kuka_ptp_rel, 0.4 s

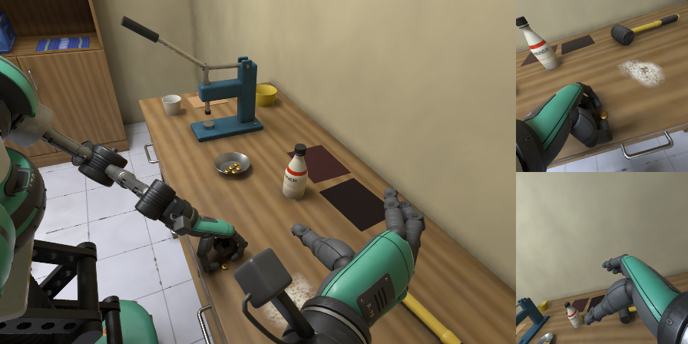R joints 19 50 30 106 -80 58 -152, 515 -359 1187, 38 87 -32, 90 -25 36, 96, tips 15 -12 123, 21 106 124, 4 106 125, -13 107 122, -28 104 102. L joints 42 7 -65 106 4 -84 84, 435 -151 851, 3 -41 -91, -100 -9 0, 16, tips 17 -25 106, 17 -69 108, 6 -44 74, -10 -40 66, -21 -39 59. Torso joints 237. Camera 300 -540 1454, 36 69 -63, 91 -42 5

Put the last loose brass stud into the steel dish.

R: PTP_REL {A1 0.09, A2 0.01, A3 -0.07, A4 -0.19, A5 0.06, A6 0.02, A7 -0.12}
L: PTP_REL {A1 -0.31, A2 -0.26, A3 -0.32, A4 -1.22, A5 -0.48, A6 1.10, A7 0.15}
L: GRIP(15.9)
L: SET_thumb({thumb_x 0.1, thumb_y -1.1, thumb_z 0.3})
L: SET_index({index_x 0.1, index_y 1.2, index_z 0.3})
